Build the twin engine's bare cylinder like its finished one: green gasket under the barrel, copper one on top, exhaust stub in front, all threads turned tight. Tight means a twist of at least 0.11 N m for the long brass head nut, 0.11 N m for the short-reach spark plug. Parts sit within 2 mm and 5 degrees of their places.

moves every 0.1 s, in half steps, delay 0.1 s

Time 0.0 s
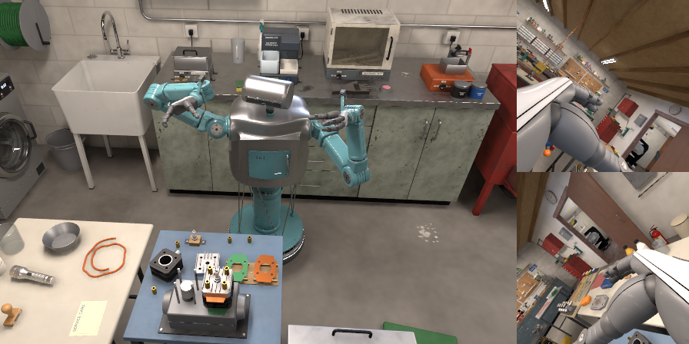C539 R429694562520505402403511480096t515488623i521606624m504606625e386716645 L551684542404495472472527592096t515512623i521394624m504394625e602766571

hold
R500498500t500506501i500494501m500494500
R500494500t500511501i500489501m500488500
R500494500t500511501i500488501m500488500
R500496500t500512500i500489500m500488500
Rt500512500i500489500m500488500
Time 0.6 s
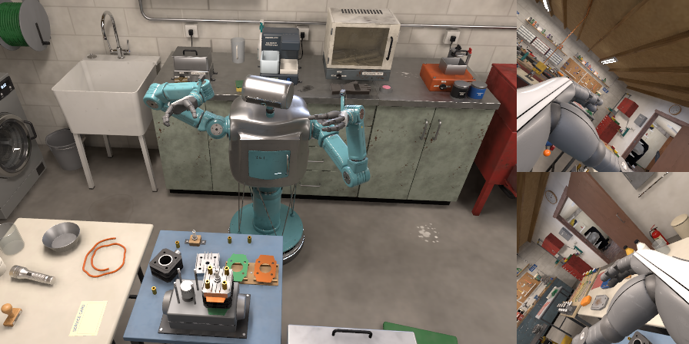C539 R429694562520505402403511480079t515499624i521593626m504594625e386715645 L551684542404495472472527592096t515512623i521394624m504394625e602766571

Rt500512500i500490500m500488500
Rt500512500i500489500m500488500
Rt500511500i500489500m500488500
R500496502t500510500i500488500m500488500 L500496502
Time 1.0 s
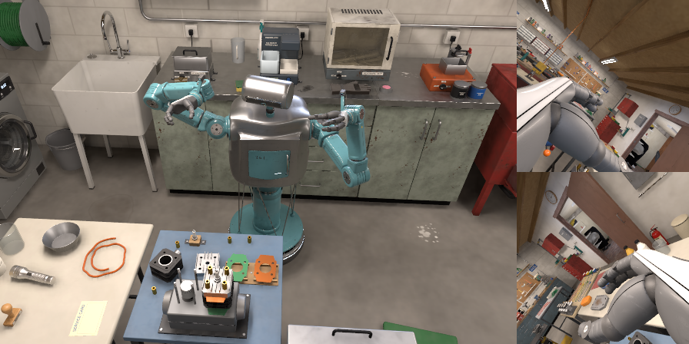C539 R429693562520505402403511480050t515514625i521579626m504579625e386715645 L551684542404495472472527592096t515512623i521394624m504394625e602766571

R500486504t500509500i500487500m500488500e503484512 L500486504e504486506
R500476504t500510500i500494500m500495500e505468520 L500476504e503476512
R502466506498500500500t500508500i500494500m500495500e506456522 L502466506498500500500e503470516
R500460504t501506498i500493498m500496499e506450522 L500460502e501462516
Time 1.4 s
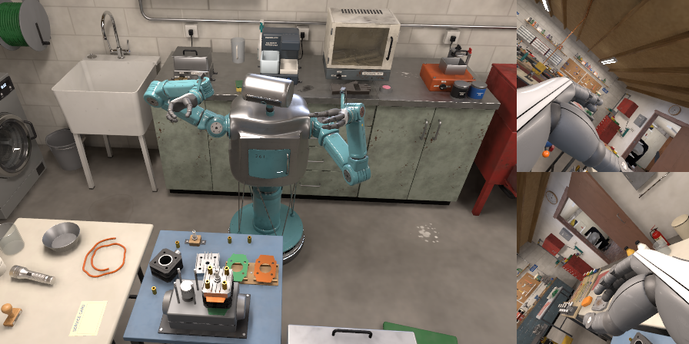C539 R429689563520505402403511480026t515526625i521566626m504567626e387710649 L551680543404494472472527592096t515512623i521394624m504394625e602762573

R500454500t500501500i500497500m500499500e508442525 L500452500e501452516
R500446502t500504499i500497499m500498499e512438525 L500444502e499446516
R500450502t501515496i499490497m500495498e511440521 L500450502e499452516
R500454500t500499500i500501500m500499500e507444518 L500454500e499456516
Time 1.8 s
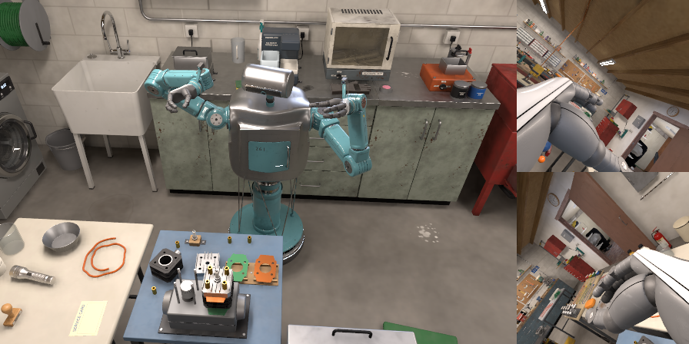C539 R429679564520504402403511480016t515532624i521561625m504563625e389697654 L551669543404494472472528592096t515512623i521394624m504394625e602751576

R500456498t500501500i500501500m500499500e507446517 L500458498e499458516
R500460500t499493502i501507502m500502501e505448514 L500460500e499460516
R500460500e505448514 L500460500e497460516
R500456500e507446515 L500456500e497458514
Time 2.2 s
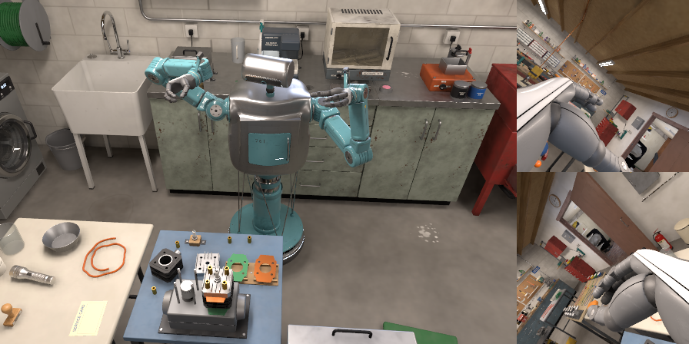C539 R429670564520505402403511480015t515533624i521562625m504562625e390686657 L551661543404494472472527592096t515512623i521394624m504394625e602742580

R500458500e507448513 L500458500e497458514
R500462500e505450512 L500462498e499462514
R500460500e505448512 L500460498e499460514
R500458500e505448510 L500458500e499458514
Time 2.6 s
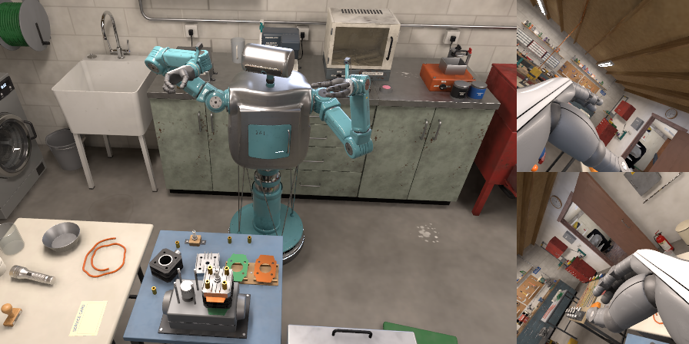C539 R429661564520505402403511480018t515531624i521563625m504563625e392674660 L551652543404494472472527592096t515512623i521394624m504394625e602733582

R500458500e505448510 L500458500e497458512
R500458498e507448511 L500458498e497458512
R500460498e505450508 L500460498e497460512
R500460498e505450508 L500460500e499460512
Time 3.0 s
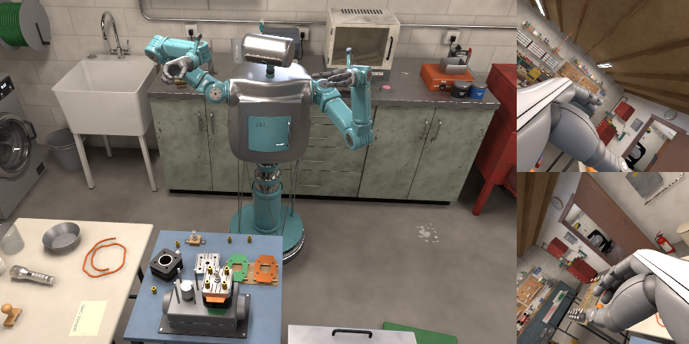C539 R429652564520505402403511480018t515531624i521563625m504563625e393663662 L551643543404494472472527592096t515512623i521394624m504394625e601724585

R500460500e505450508 L500462498e499460512
R500458500e505448508 L500460498e497458510
R500458498e506448506 L500458498e497456510
R500458498e506448506 L500458498e497456510
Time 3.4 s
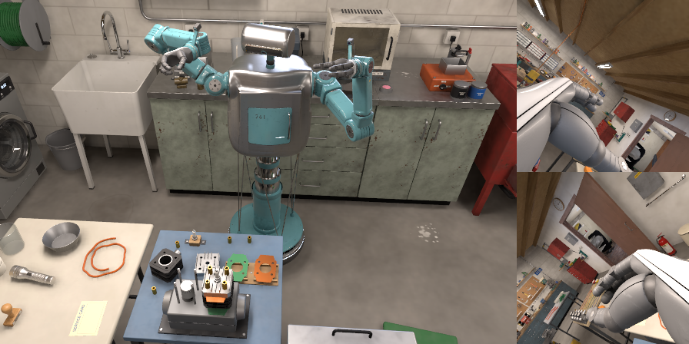C539 R429643563520504402403511480018t515531624i521563625m504563625e394652664 L551634543404494472472527592096t515512623i521394624m504394625e601715587

R500458498e506448506 L500460498e499456510
R500460498e506450506 L500460498e499458510
R500466498e504452506 L500464498502500500500e499462510
R500474498502500500500e502456504 L500474498e497470510
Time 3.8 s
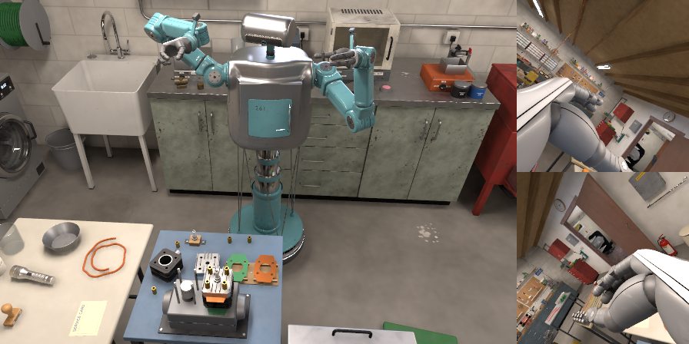C539 R429635563520504402403511480018t515531624i521563625m504563625e396642665 L551625542404494472472527592096t515512623i521394624m504394625e601706589

R500484498e502470502 L498484498e499482508
Re502486502
L500498498
hold
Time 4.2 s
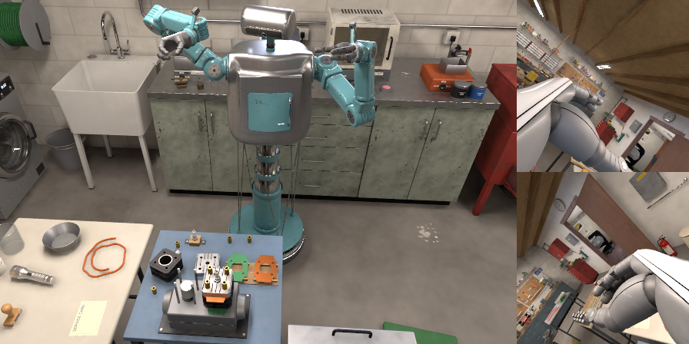C539 R429632563520506402403511480018t515531624i521563625m504563625e396638665 L551623542404495472472526592096t515512623i521394624m504394625e601704591

hold
hold
hold
B504496504
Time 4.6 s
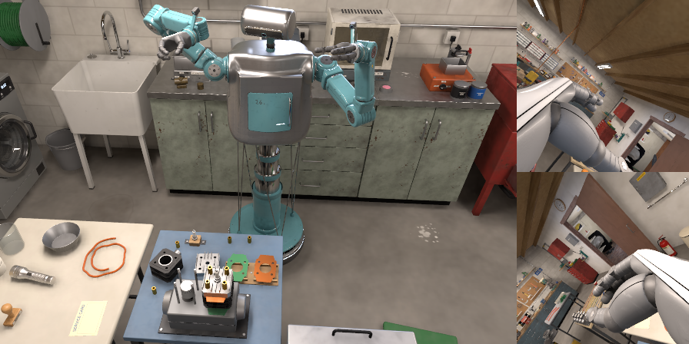C539 R429632563520505402403511480018t515531624i521563625m504563625e396638665 L551623542404495472472527592096t515512623i521394624m504394625e601704590

L500500500 B512489511
B521481520
B529474527
B536468534
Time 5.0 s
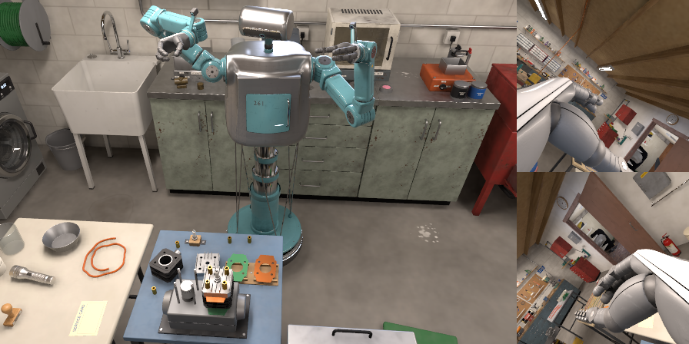C539 R428632553524505403404511476018t515531624i521563625m504563625e389638651 L551623538405495468468527591096t515512623i521394624m504394625e598704587

B542463539
B546460543
R498500496 B549459545
B549458545
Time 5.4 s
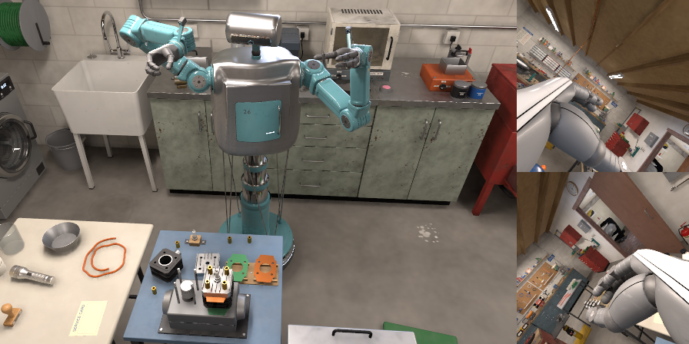C539 R427632524536505407407511465018t515531624i521563625m504563625e376638615 L551623524410495457457527586096t515512623i521394624m504394625e591704578

B547459544
B544462541
B539467536
B532472530
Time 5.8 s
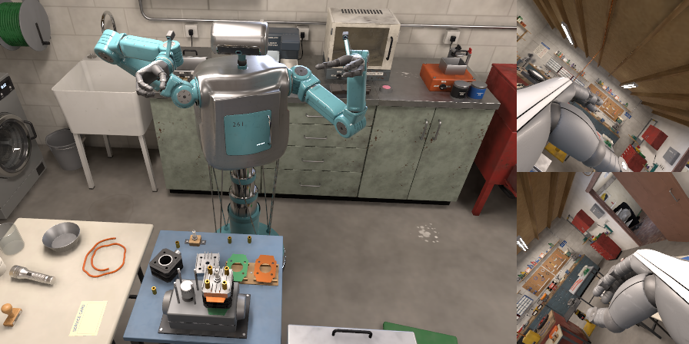C539 R429632493548506412413512453018t515531624i521563625m504563625e368638578 L552623509416495446446527580096t515512623i521394624m504394625e586704569

B524478523
B516486515
R500498506 B507494507
hold
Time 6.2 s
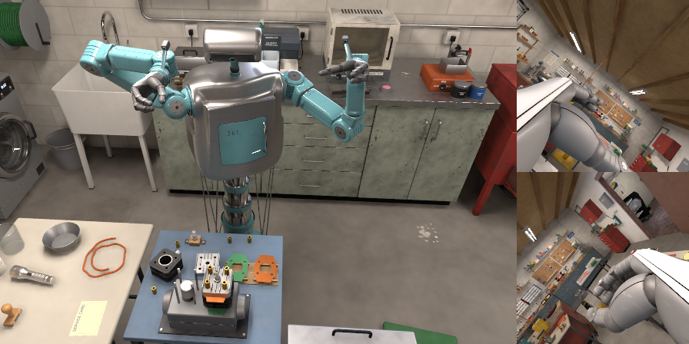C539 R432632478553506416416512448018t515531624i521563625m504563625e366638563 L554623501420495440441526577096t515512623i521394624m504394625e584704565

hold
hold
hold
hold
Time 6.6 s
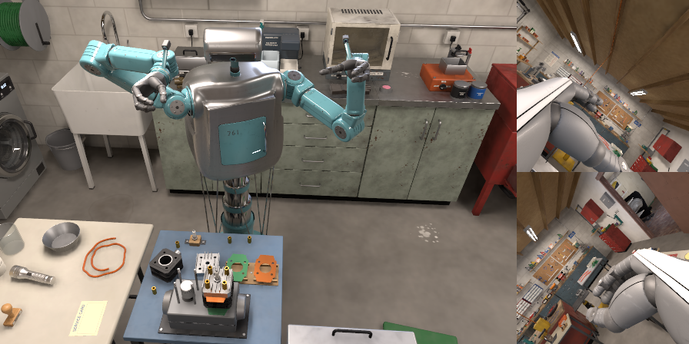C539 R432632479553505416416511447018t515531624i521563625m504563625e366638563 L554623503420495440441527577096t515512623i521394624m504394625e584704565

hold
hold
hold
hold
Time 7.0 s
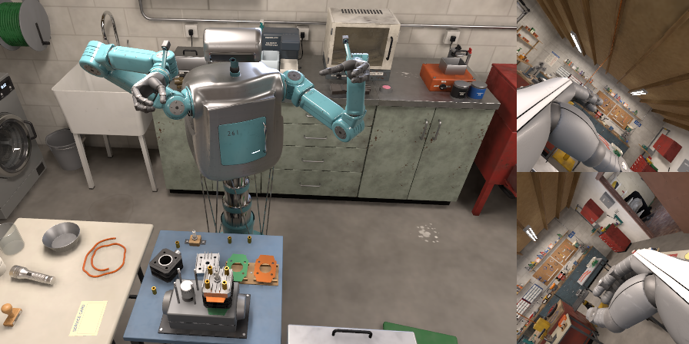C539 R432632479553505416416511447018t515531624i521563625m504563625e366638563 L554623502420495440441527577096t515512623i521394624m504394625e584704565

hold
R500504498502498498500
R498514494506496496500
R497528488513492493500e488516495
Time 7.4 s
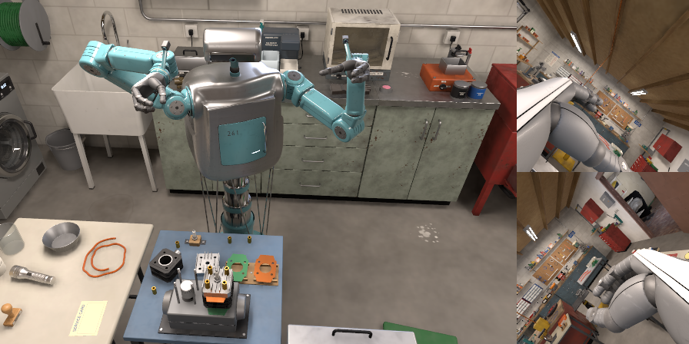C539 R433632478554506416416513447018t515531624i521563625m504563625e365639563 L554623502420495440441527577096t515512623i521394624m504394625e584704565

R499540482517486487500e482524493
R501550480521482483500e477532488
R507562478525478480500e473540484
R513570481528472472500e471550482
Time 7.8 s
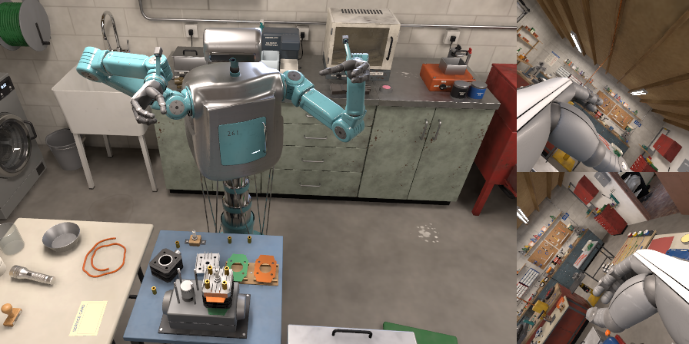C539 R433642475564511424424528441018t515531624i521563625m504563625e361645560 L554623502420495440441527577096t515512623i521394624m504394625e584704565

R521574483530468466500e469560478
R531574488531464458500e470568474
R540570495529460452500e472576472
R550562499530456444500e476586466
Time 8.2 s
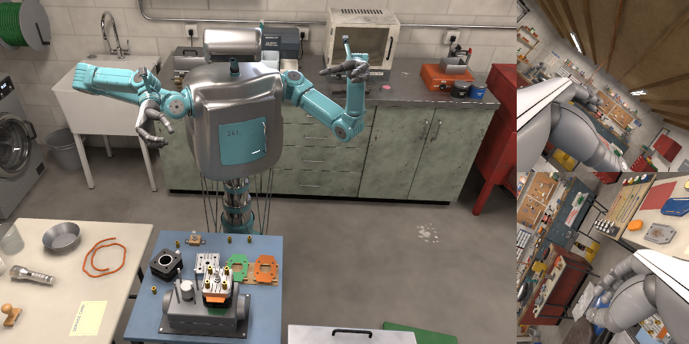C539 R439657472582505444452559435018t515531624i521563625m504563625e354659555 L554623502420495440441527577096t515512623i521394624m504394625e584704565

R558550504528456436500e483596459
R560536506527458428500e491598457
R560524506525462420500
R554512502524468413500
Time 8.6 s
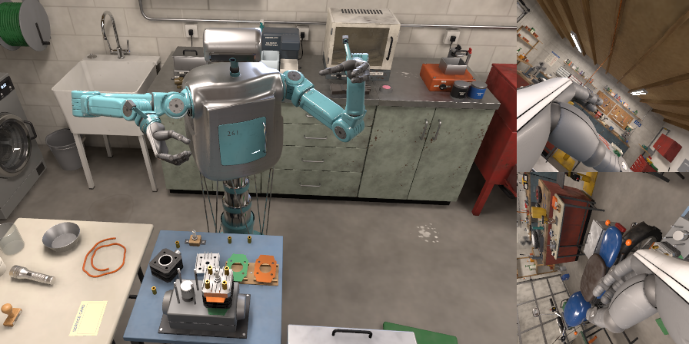C539 R451665474590470469508581442018t515531624i521563625m504563625e352680546 L554623502420495440441527577096t515512623i521394624m504394625e584704565

R548508495526474410500e521608451
R541510485530482410500e540604447
R540518475534490412500e552604445
R540536467540498416500e564600446
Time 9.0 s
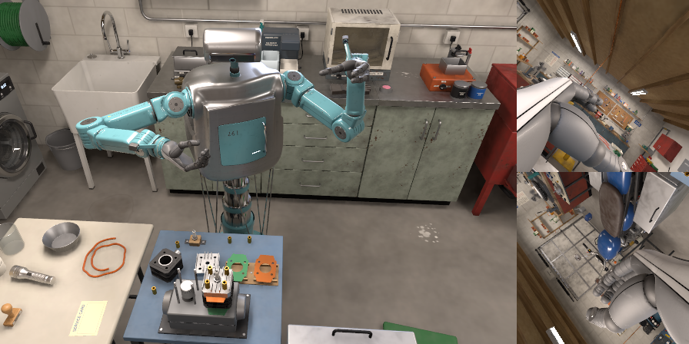C539 R460665472559424472567565464018t515531624i521563625m504563625e360703535 L554623502420495440441527577096t515512623i521394624m504394625e584704565

R547562461549506425500e576594449
R560584466556510438500e587586452
R572610473563516452500e597576456
R570638475570524471500e597566464
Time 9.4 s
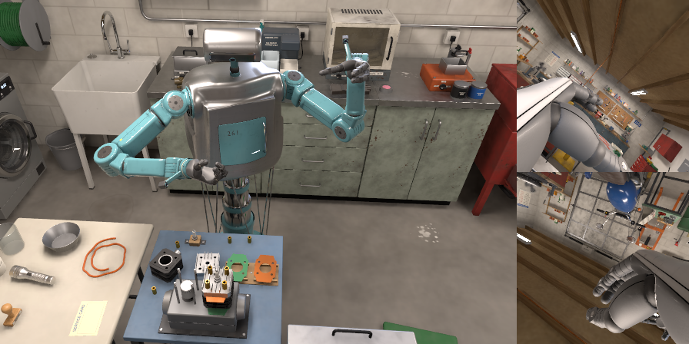C539 R469680464514421441592533478018t515531624i521563625m504563625e378722524 L554623502420495440441527576096t515512623i521394624m504394625e584704565

R558662478577530491500e586554478
R543680487579528511500
R530684506576524527500
R522680530574518537500
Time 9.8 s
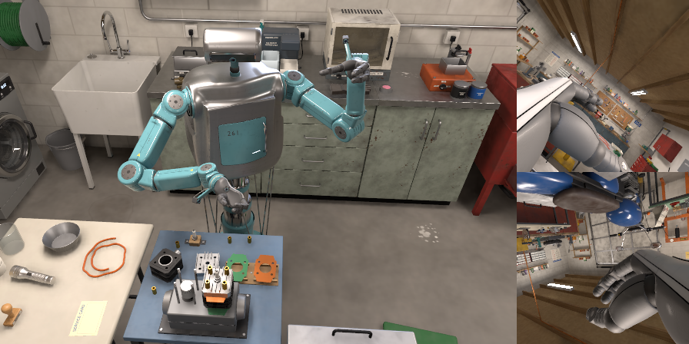C539 R480716459496463407588543479018t515531624i521563625m504563625e394732521 L554623502420495440441527576096t515512623i521394624m504394625e584704565

R517668549571512543500e550530503
R512654565569504545500e548528505
R509638581567498547500e546524505
R504620590563492546500e544520505
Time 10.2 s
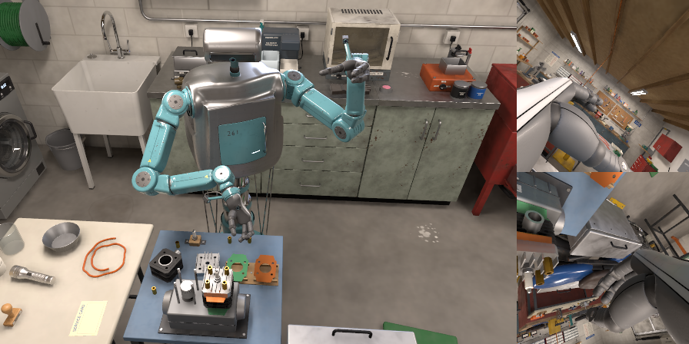C539 R483753470493511401568573503018t515531624i521563625m504563625e404738522 L554623502420495440441527576096t515512623i521394624m504394625e584704565

R500600594557488546500e542518507
R498582596551484544500
R496564592545482539500
R492548584542480535500
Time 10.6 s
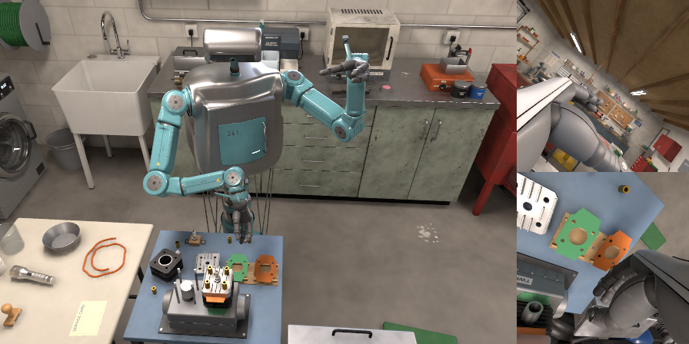C539 R484774490493546412540582540018t515531624i521563625m504563625e412741524 L554623502420495440441527577096t515512623i521394624m504394625e584704565

R491534574536480531500
R492524562530482524500
R493518552525486520500
R493512538519488515500e515510509
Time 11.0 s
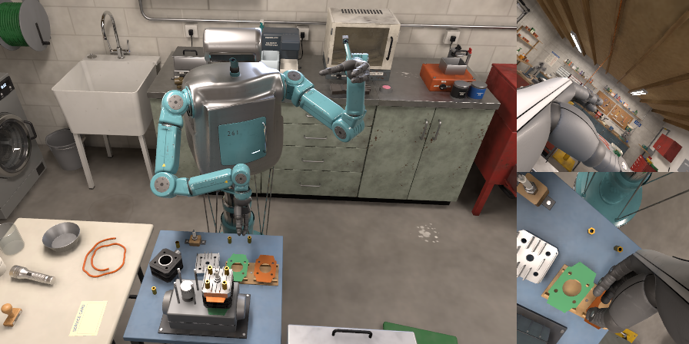C539 R482782506493565425516575564018t515531624i521563625m504563625e416742524 L554623502420495440441527577096t515512623i521394624m504394625e584704565

R496506526511492511500
R499502512506496504500
R500502504
hold
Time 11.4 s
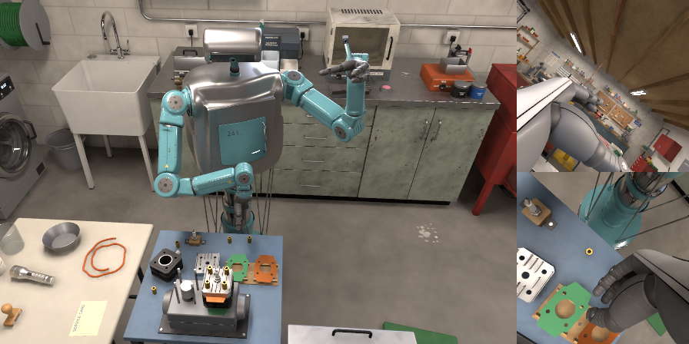C539 R481783511493571430507571570018t515531624i521563625m504563625e418743525 L554623502420495440441527577096t515512623i521394624m504394625e584704565

hold
R498516498
R498536494
R499556488
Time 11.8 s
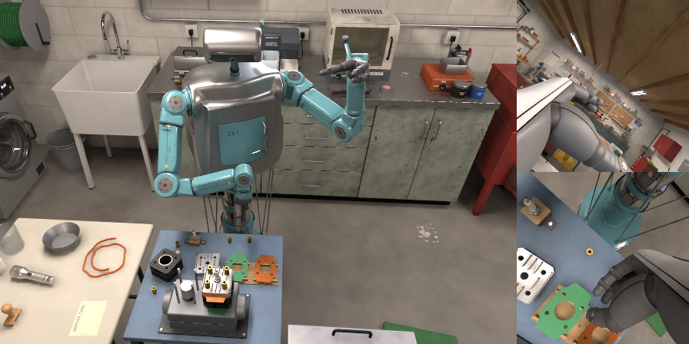C539 R481787510493571430508571570018t515531624i521563625m504563625e417744526 L554623502420495440441527577096t515512623i521394624m504394625e584704565

R497566484
R497568486500500502500
R497564488
R499550490
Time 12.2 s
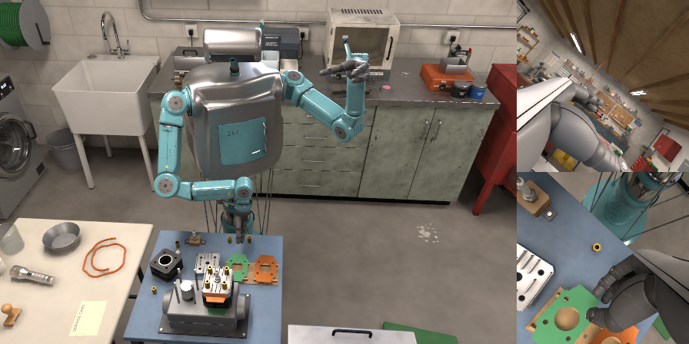C539 R480801507492571430507571570018t515531624i521563625m504563625e417746528 L554623502420495440441527577096t515512623i521394624m504394625e584704565

R499536492
R498518496
hold
hold
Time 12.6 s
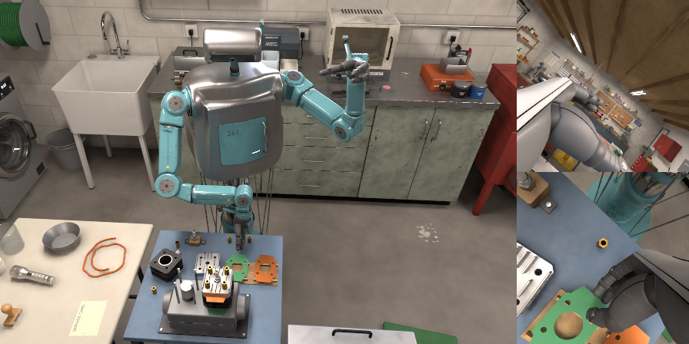C539 R480806506492570429507571570018t515531624i521563625m504563625e417747529 L554623502420495440441527577096t515512623i521394624m504394625e584704565

hold
R502518500502500498500
R502536500
R500542502
R500536500
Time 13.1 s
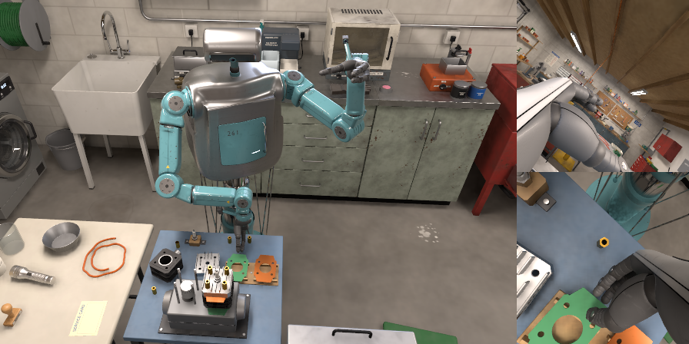C539 R480811506492571430507570571018t515531624i521563625m504563625e417748531 L554623502420495440441527577096t515512623i521394624m504394625e584704565

R500524500
R500512500
R498504498m500502501
R498502494
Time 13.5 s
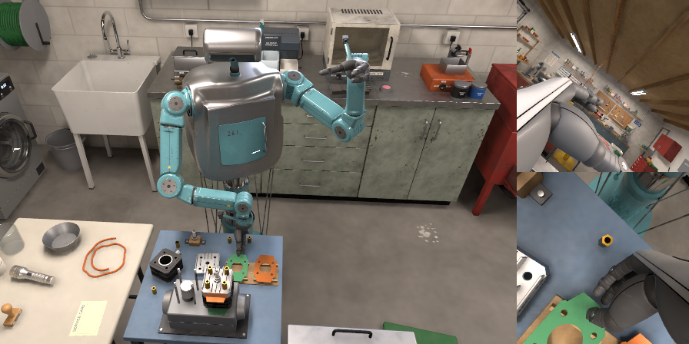C539 R480815506493571430508570571016t515531624i521563625m504560624e418748531 L554623502420495440441527576096t515512623i521394624m504394625e584704565

R499502488m500504502
R497502482m500505502
R495502480
R495504478m499505502
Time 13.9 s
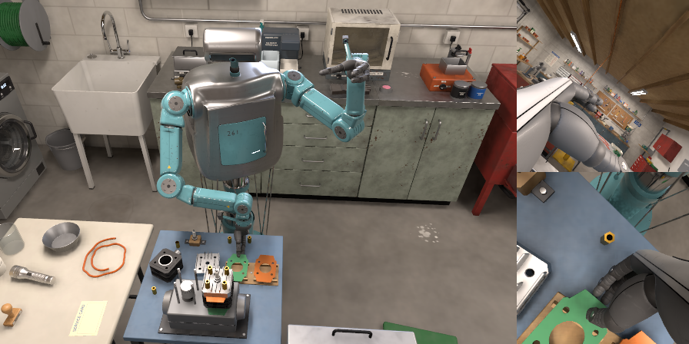C539 R480814504493572430508570571017t515531624i521563625m504561625e418748530 L554623502420495440441527576096t515512623i521394624m504394625e584704565

R497504484m499505502
Rm499506502
Rt500504501i500495500m500497501
Rt500504500m500496500
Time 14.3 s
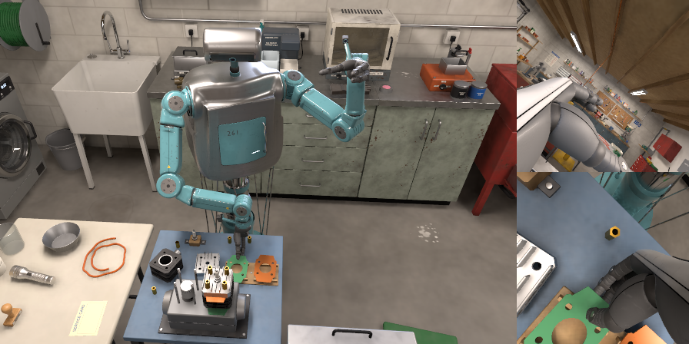C539 R480814502493572431508570571017t515531624i521563626m504562625e418747530 L554623502420495440441527576096t515512623i521394624m504394625e584704565

Rt500505500i500494500m500495500
Rt500506500i500494500m500495500
Ri500494500m500495500
Rt500500499i500497500m500494500
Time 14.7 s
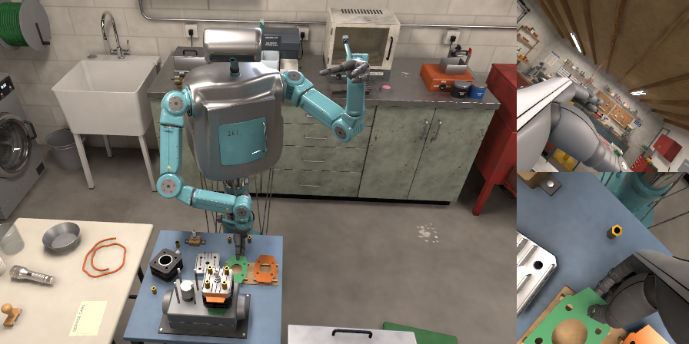C539 R480815502493571430508570571006t515536625i522557626m504556626e418747530 L554623502420495440441527577096t515512623i521394624m504394625e584704565

Rt501506498i499495498m500499499
Rt501513496i499493497m501498498
Rt502518494i499491496m501497497
hold
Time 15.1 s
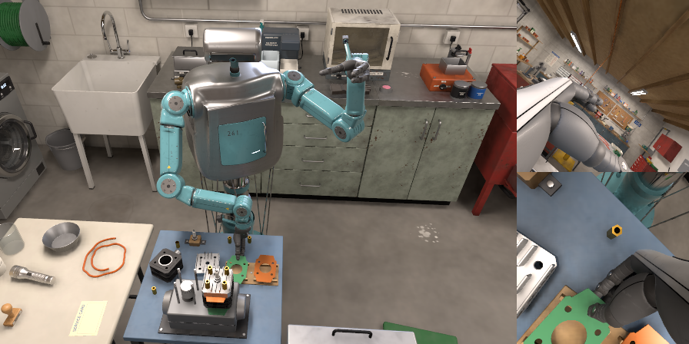C539 R480815502493571430508570571002t515537624i521554626m504554625e418747530 L554623502420495440441527577096t515512623i521394624m504394625e584704565

Ri499489496m500495498
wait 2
R500494500494500500500
R500486502486500501500
R500480502478500503500
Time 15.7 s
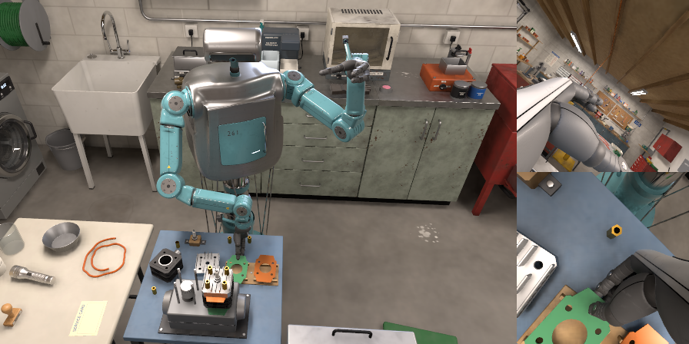C539 R480814502493569428508573568000t515538624i521553625m504553625e418747530 L554623502420495440441527577096t515512623i521394624m504394625e584704565

R500476502472500502500
R500472502470500504500
R500470504468500504500
R502468504466500504500
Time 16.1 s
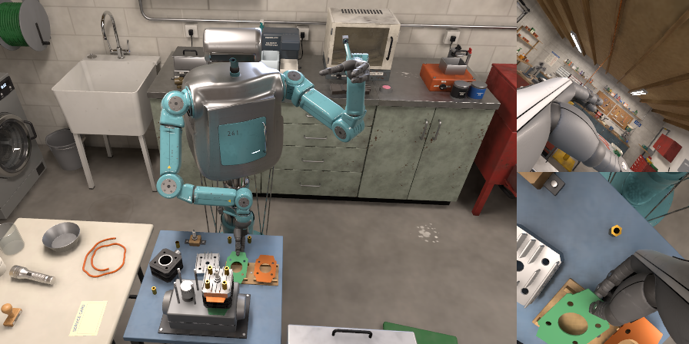C539 R480808502491552415505585552000t515540624i521551625m504553625e417748531 L554623502420495440441527577096t515512623i521394624m504394625e584704565

R502468504466500502500
R502468502466500502500
R500470502468500504500
R500472502470500504500
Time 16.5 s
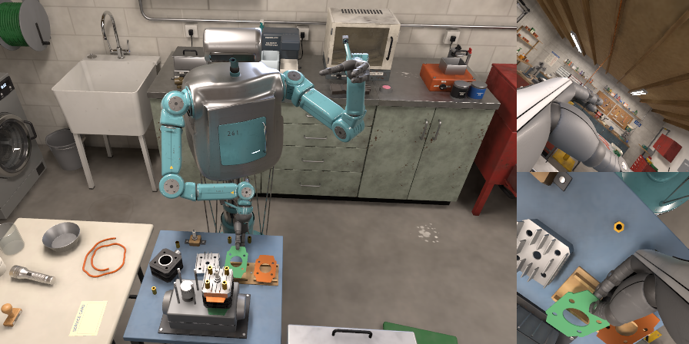C539 R480800502491529405504596529000t515540624i521551625m504552625e419749533 L554623502420495440441527577096t515512623i521394624m504394625e584704565

R500476500472500502500
R500482500478500503500
R500486500484500503500
hold
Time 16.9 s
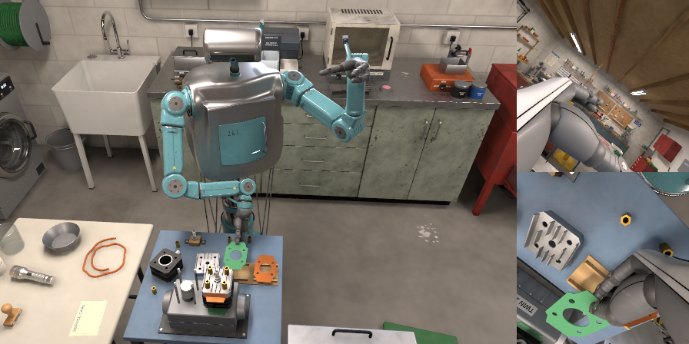C539 R480795502490512401501599511000t515540624i521551625m504552625e421750533 L554623502420495440441527577096t515512623i521394624m504394625e584704565

R500498500
hold
hold
R494478494t501514495i499493497m500496498
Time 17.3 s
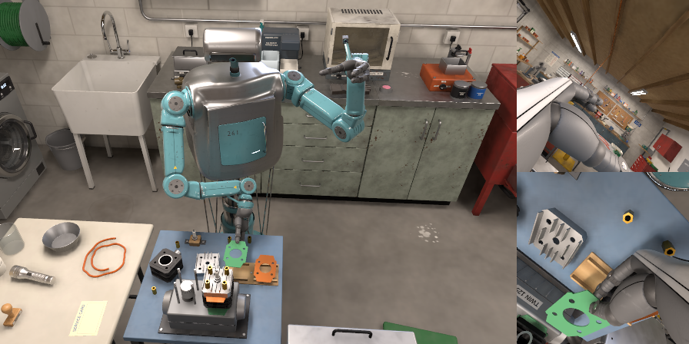C539 R480794502490509401501600509000t515540624i521551625m504552625e421750533 L554623502420495440441527577096t515512623i521394624m504394625e584704565

R487452485
R474432468
R461422455500500498500
R453416449500498498500
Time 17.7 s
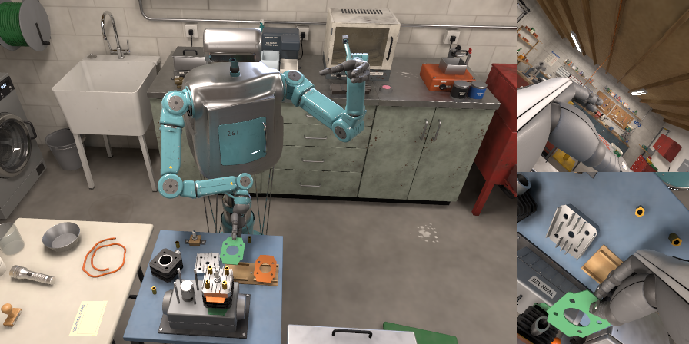C539 R475781496490510401502600510000t515540624i520551625m504552625e414745528 L554623502420495440441527577096t515512623i521394624m504394625e584704565

R453414447502498498500
R450418440
R444426434500498500500
R439442428500498500500
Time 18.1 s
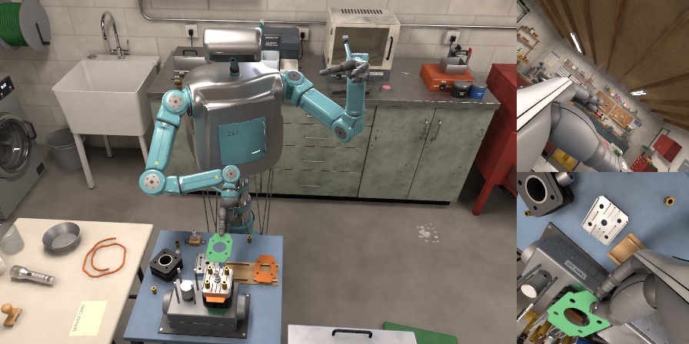C539 R464764484492511401503599511000t515540624i520551625m504552625e401735521 L554623502420495440441527577096t515512623i521394624m504394625e584704565

R433458423502498498500
R429476419
R427492417
R433510423500498500500
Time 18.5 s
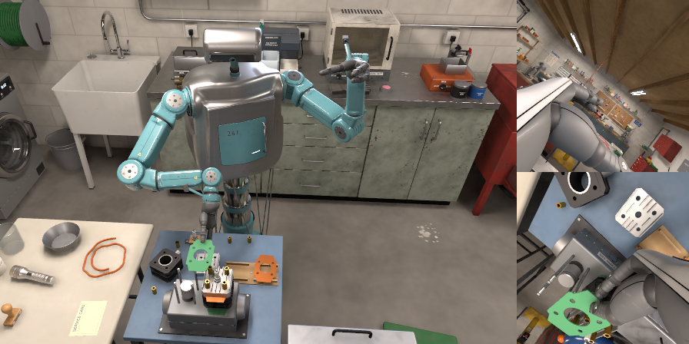C539 R449758467493513401503599512000t515540624i520551625m504552625e386724520 L554623502420495440441527577096t515512623i521394624m504394625e584704565

R442522436
R467534462502498498500
R489540487
R500528500500500500500
